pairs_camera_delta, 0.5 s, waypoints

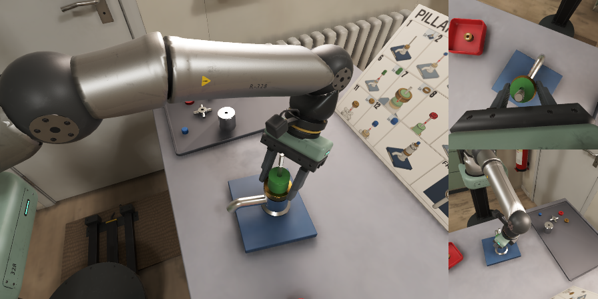R 106 68 498, -22 84 50, -73 -48 49, 54. Base. Camera 530, -9 -64 -76

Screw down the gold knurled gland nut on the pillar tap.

position x=+0 y=+0 z=+1 rotation rx=+0.3 ry=+1.8 rz=+2.2 grip=+15 | base forward=+0 left=+0 turn_left=+0.0
